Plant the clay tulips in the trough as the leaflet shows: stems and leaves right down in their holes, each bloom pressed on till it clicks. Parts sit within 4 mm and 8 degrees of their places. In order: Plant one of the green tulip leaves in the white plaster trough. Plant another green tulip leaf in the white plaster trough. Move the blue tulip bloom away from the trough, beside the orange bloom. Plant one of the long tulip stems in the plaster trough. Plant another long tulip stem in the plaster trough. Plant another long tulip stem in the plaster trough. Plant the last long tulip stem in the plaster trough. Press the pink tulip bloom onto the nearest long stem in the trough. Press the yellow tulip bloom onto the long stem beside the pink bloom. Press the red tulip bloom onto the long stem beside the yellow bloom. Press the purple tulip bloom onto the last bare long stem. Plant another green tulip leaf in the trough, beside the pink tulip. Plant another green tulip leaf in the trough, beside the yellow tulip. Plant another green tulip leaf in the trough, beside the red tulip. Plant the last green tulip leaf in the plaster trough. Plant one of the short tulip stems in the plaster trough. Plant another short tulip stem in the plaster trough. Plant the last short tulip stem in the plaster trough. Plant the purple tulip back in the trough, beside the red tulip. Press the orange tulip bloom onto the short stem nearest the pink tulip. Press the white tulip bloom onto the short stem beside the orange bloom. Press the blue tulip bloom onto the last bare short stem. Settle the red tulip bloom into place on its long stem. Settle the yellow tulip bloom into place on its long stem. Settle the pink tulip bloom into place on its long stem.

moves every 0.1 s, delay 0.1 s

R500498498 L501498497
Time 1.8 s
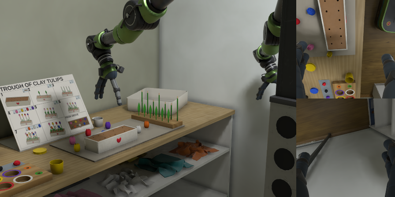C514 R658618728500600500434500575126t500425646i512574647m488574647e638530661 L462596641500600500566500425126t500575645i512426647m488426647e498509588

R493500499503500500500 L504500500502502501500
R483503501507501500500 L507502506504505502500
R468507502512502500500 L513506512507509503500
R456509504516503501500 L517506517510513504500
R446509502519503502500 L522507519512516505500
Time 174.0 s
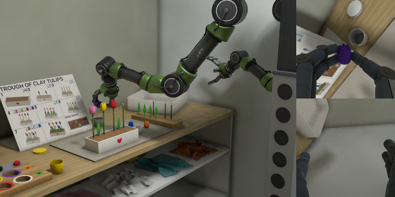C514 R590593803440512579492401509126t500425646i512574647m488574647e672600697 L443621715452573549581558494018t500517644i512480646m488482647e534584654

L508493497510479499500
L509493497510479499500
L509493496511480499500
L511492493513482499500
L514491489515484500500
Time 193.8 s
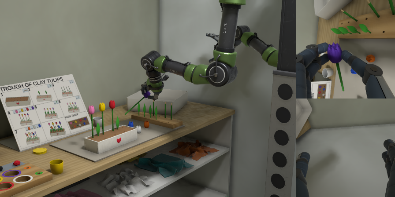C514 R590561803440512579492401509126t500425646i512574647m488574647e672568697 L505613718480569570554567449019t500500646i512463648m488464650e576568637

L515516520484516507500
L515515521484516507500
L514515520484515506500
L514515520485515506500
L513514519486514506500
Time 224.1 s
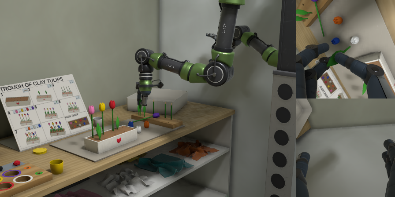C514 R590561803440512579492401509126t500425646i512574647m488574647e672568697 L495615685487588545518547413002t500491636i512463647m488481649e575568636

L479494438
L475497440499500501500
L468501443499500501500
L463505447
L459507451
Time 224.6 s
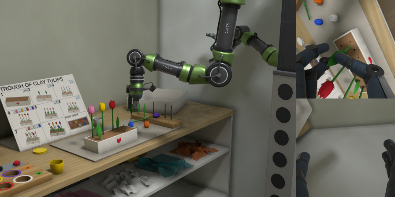C514 R590561803440512579492401509126t500425646i512574647m488574647e672568697 L483613656487588546517547414002t500491636i512463647m488481649e571568634

L458509456499500501500
L463512467
L470515479
L479518492
L486518500
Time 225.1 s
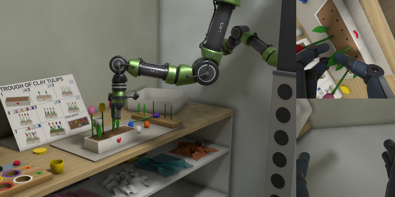C514 R590561803440512579492401509126t500425646i512574647m488574647e672568697 L467619641486588545517547414002t500491636i512463647m488481649e557565632

L493513503
L497506502
L500501501500500501500
hold
hold
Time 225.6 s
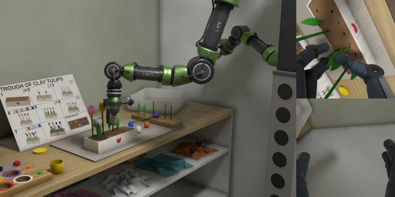C514 R590561803440512579492401509126t500425646i512574647m488574647e672568697 L464623642486588545517547413002t500491636i512463647m488481649e555564632

hold
hold
hold
L502499500
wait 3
L503500502
L504501504
L504502504
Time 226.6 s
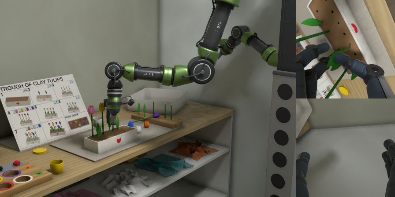C514 R590561803440512579492401509126t500425646i512574647m488574647e672568697 L464623642486588545517547413002t500491636i512463647m488481649e556564632

L503503502
L501504500
L501505499
hold
hold
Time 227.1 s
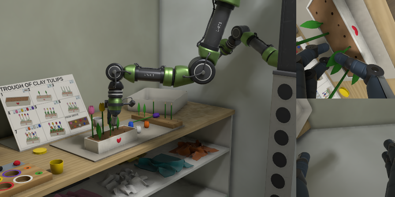C514 R590561803440512579492401509126t500425646i512574647m488574647e672568697 L465625643485588545517547413001t500490636i512463647m488481649e556565633

hold
L501500500
L501497500
L501495500
L501493500
hold
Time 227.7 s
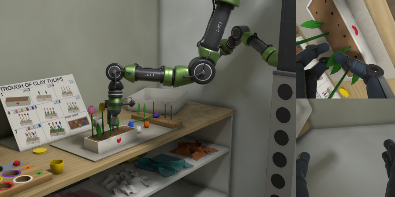C514 R590561803440512579492401509126t500425646i512574647m488574647e672568697 L465624643486588545517547413001t500490636i512463647m488480649e556565633

hold
hold
hold
L500500500
L499502500
L499503500
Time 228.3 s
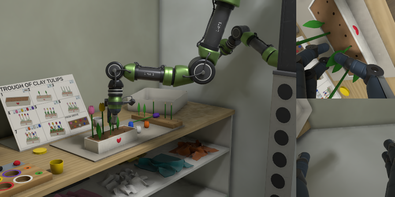C514 R590561803440512579492401509126t500425646i512574647m488574647e672568697 L465623643486588545517547413001t500490636i512463647m488480649e556564633

L500503499
L501504499
L502505499
L502504500
hold
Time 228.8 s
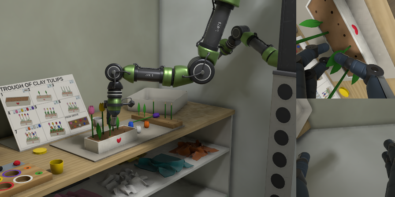C514 R590561803440512579492401509126t500425646i512574647m488574647e672568697 L464625643486588545517547413001t500490636i512463647m488480649e556564633

L501500500
hold
hold
L501500501499500500500
L500502501497500499500
L500505502497500499500
